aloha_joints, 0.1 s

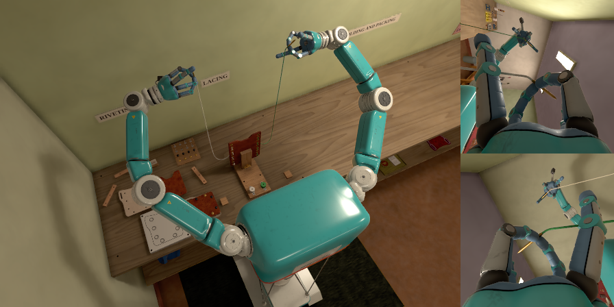R joints 102 65 -56 64 -1 62 4, 487 -172 712, 1 99 17, -86 9 -50, 0, tips 0 -6 111, 79 0 120, 0 6 112, -83 0 119. L joints 121 68 -95 61 28 68 -12, 493 178 712, 1 -99 16, 86 9 51, 0, tips 0 6 111, 85 0 118, 0 -7 112, -79 0 120. Torso joints 521. Base. Camera -244 330 1379, 51 -17 -84, -40 -92 -5
[2.119, 1.179, -1.664, 1.069, 0.493, 1.191, -0.206, 0.00, 0.000, 0.006, 0.111, 0.085, 0.000, 0.118, 0.000, -0.007, 0.112, -0.079, 0.000, 0.120, 1.780, 1.130, -0.981, 1.115, -0.012, 1.089, 0.070, 0.00, 0.000, -0.006, 0.111, 0.079, 0.000, 0.120, 0.000, 0.006, 0.112, -0.083, 0.000, 0.119, 0.521, 0.000, 0.000, 0.000]

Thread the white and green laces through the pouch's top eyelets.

[2.056, 1.165, -1.675, 1.119, 0.414, 1.187, -0.380, 0.00, 0.000, 0.002, 0.108, 0.086, 0.000, 0.117, 0.000, -0.001, 0.108, -0.079, 0.000, 0.120, 1.716, 1.106, -1.003, 1.142, -0.090, 1.126, -0.088, 0.00, 0.000, -0.002, 0.108, 0.079, 0.000, 0.120, 0.000, 0.000, 0.109, -0.086, 0.000, 0.116, 0.521, 0.000, 0.000, 0.000]
